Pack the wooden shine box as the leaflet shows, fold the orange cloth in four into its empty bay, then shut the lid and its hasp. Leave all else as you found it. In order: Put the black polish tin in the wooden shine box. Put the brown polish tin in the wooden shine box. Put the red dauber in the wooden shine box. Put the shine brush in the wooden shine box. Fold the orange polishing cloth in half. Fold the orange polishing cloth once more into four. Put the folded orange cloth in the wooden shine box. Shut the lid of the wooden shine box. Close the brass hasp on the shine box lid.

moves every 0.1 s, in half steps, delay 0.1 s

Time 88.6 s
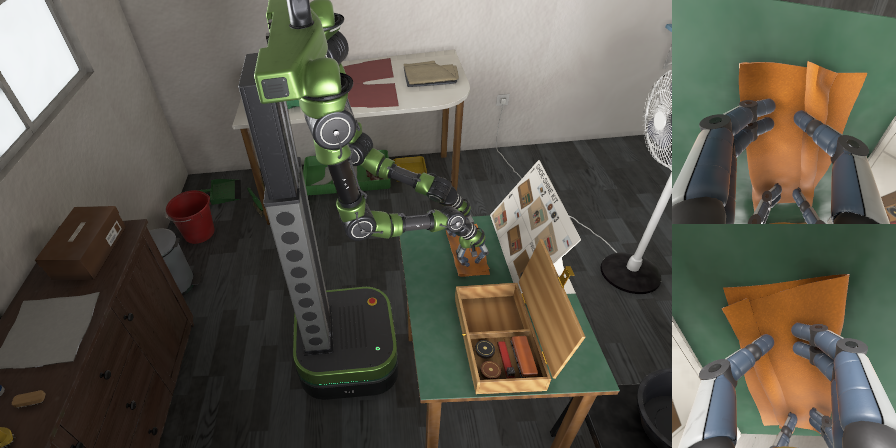C543 R589843552506600500400506501020t500480645i512517646m488517646e489762531 L585843591505600500600495500021t500520645i512482646m488482646e491760629

R498502499501500503500t500496500i500511501m500511501 L506502500t500504500i500491500m500492500
Rt500496500i500512501m500511501 L506502502499500502500t500505500i500491501m500491501
R496502499499500502500t500495500i500513501m500513501 L504502501t500505500i500491501m500491501
R496504499499500502500t500495500i500513501m500512501 L504502501t500505500i500490501m500490501
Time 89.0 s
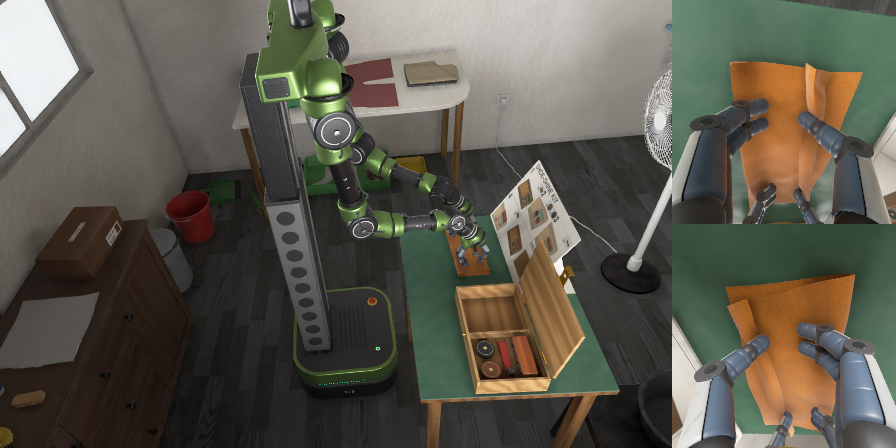C543 R590843552505600501400505501030t500475645i512522646m488523646e490762531 L586843591505600500600495499032t500524645i512476646m488476646e493760628

Rt500495500i500513501m500512501 L504502501t500504500i500490501m500490501
R496504499499500502500t500495500i500513501m500512501 L504502501t500505500i500489501m500489501
Rt500496500i500511501m500511501 L504502501501500503500i500490501m500490501
R496504499499500502500t500495500i500512501m500512501 L504502501t500505500i500489501m500489501
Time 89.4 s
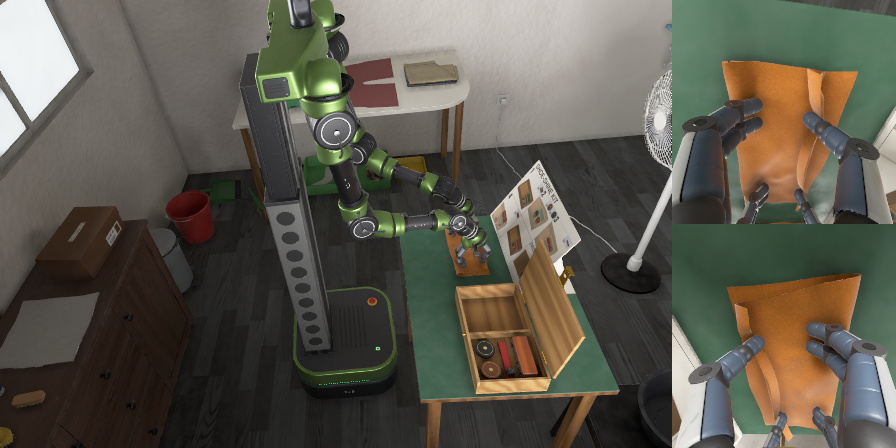C543 R590843552504600500400504501047t500469645i512533646m488533646e491761531 L588843591504600499600496499045t500531645i512468646m488468646e494759628

L504504501t500504500
R496504499499500502500t500494500i500511500m500511500 L504504501t500506500i500490500m500490500
Rt500494500i500509500 Lm500492500
Rt500492500i500510500m500510500 L504504501t500508500i500491500m500491500
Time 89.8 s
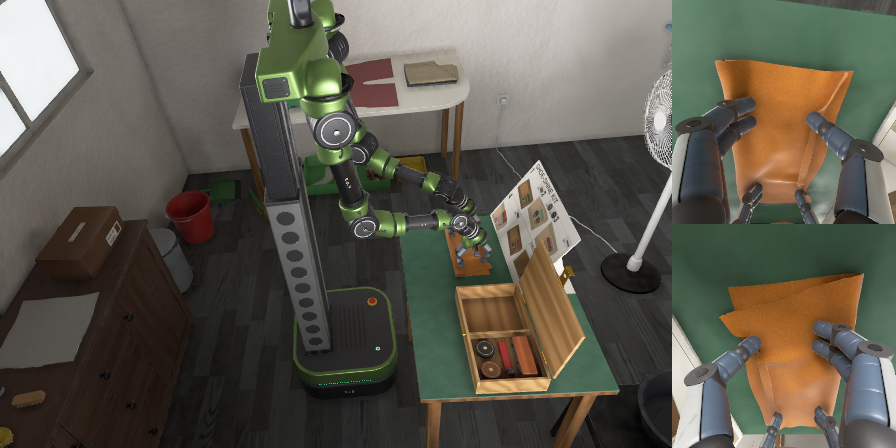C543 R591843552503600500400503501058t500465645i512540646m488540646e491761531 L589843591503600500600497499056t500534645i512461646m488461647e496759627

R496504499t500494500i500507500 L504504501t500509500m500492500
Rt500494500i500508500m500508500 L506504502500500500500t500511500i500493500m500491500
R498504499500500500500t500497500i500506500 L504504501t500505500i500494500m500492500
Rt500496500i500507500m500508500 L504502501t500505500i500493500m500491500
